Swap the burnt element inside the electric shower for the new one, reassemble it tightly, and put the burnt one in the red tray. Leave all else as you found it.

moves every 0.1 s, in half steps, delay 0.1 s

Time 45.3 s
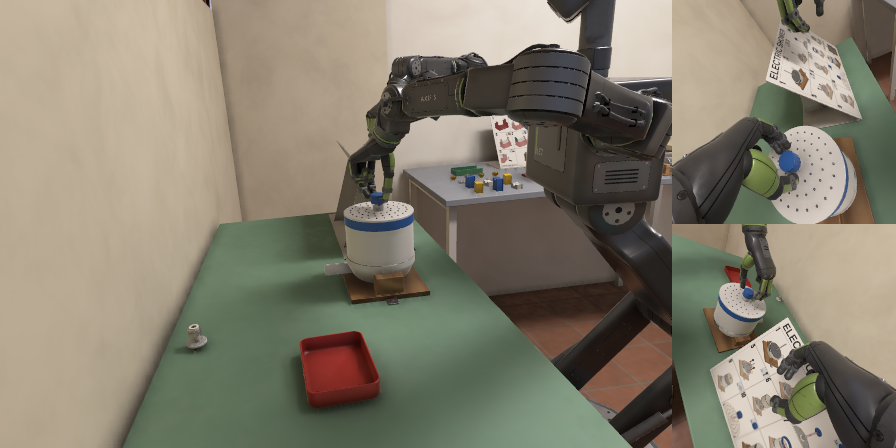C518 R532548564500600500426500433032t515523624i523570625m506570625r490540566l478539559e606504630 L518564492500600500540499409037t515479624i524427626m506427625r490459566l479461559e565516406

L501498499500590500500
L503500500499598501500
L503500500499602501500e456518582
L503500500499606501500
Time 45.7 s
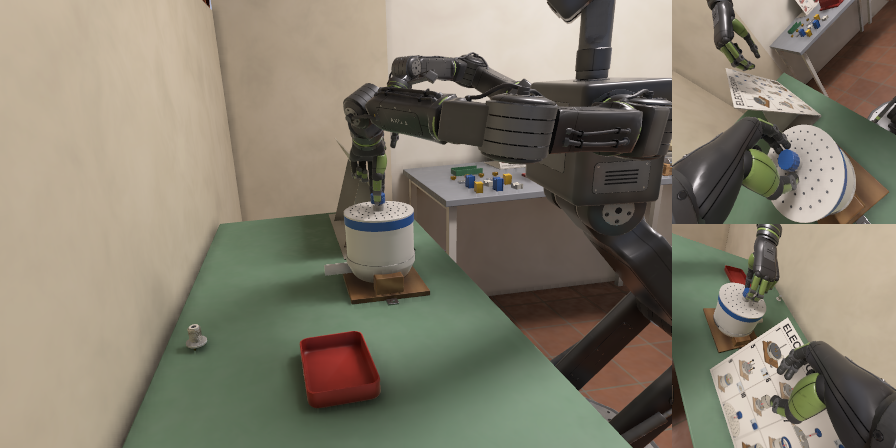C518 R532548563500600500426500433032t515523624i523570625m506570625r490540566l478539559e607504630 L518564492500600500472500404037t515479624i524427626m506427625r490459566l479461559e557523417

L501498499499606501500
L503498500499576501500
L501498499497532500500
hold
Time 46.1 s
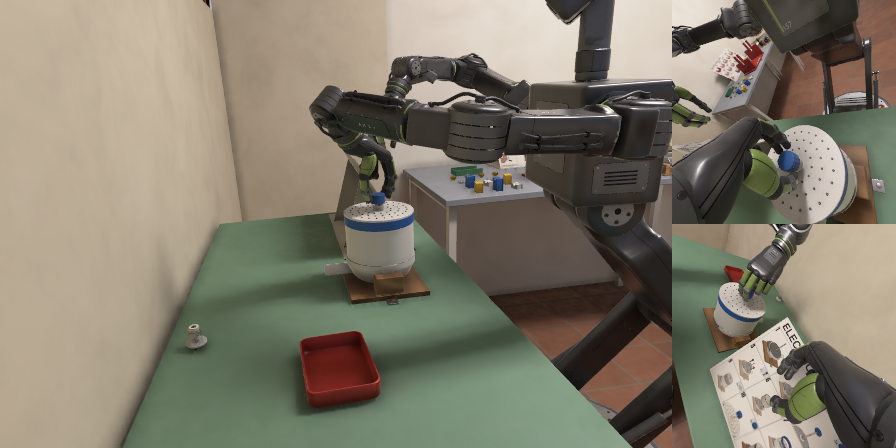C518 R532548564500600499426500433032t515523624i523570625m506570625r490540566l478539559e607504630 L518564493500600501421501439037t515479624i524427626m506427625r490459566l479461559e552524433

L503498494
L503498497499500501500t500498500i500503500m501503500
L501498499499526501500t500495500i500506500m501505500e496492528
L501498499500558500500i500506500m500505500
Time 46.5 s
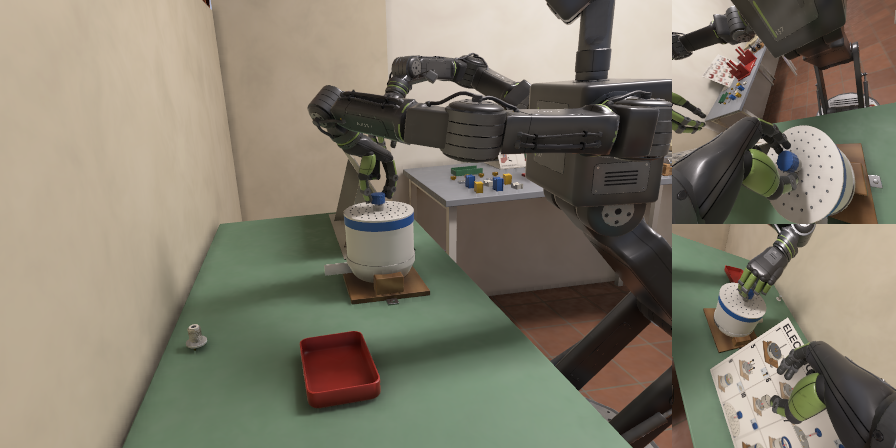C518 R532547563500600500426500433032t515523624i523570625m506570625r490540566l478539559e607503630 L518564492500600500418500442034t515478624i524429626m506428625r490459566l479461559e551524435

L501500501500570500500t500496500i500506500m500506500e493484575
L503502500499564501500t500496500i500501500m500500499e499464566
L503496497499550501500t500495499i500504499m500502499e507448554
L503494494500534500500t501487497i499508498m500505498r500500497l500500498e507454543
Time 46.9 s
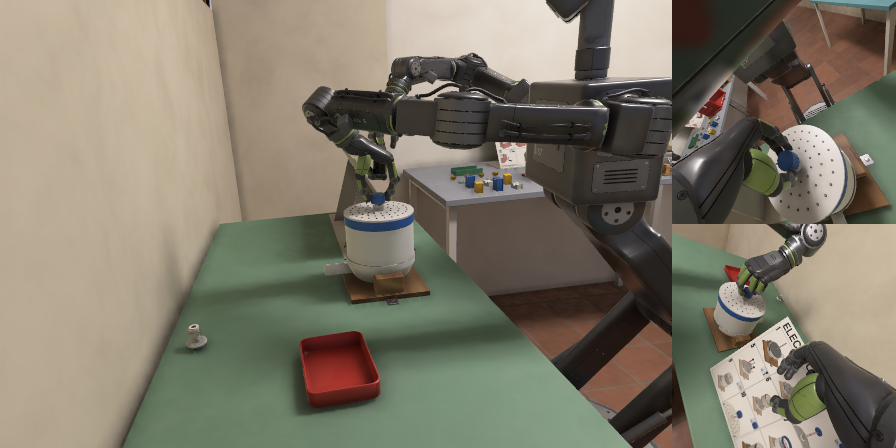C518 R532548564500600499426500433032t515523624i523570625m506570625r490540566l478539559e607503630 L518564493500600500401500486027t515474625i524432626m506432625r490459566l479461559e551516449

L503496497500504500500t501482494i499511497m500509497
L503496497500474500500t501486496i499508498m500506498r500500497l501500497
L502496496501440501500t501485496i499509498m500507498r500500497e503494448
L502496496501410501500l501499498
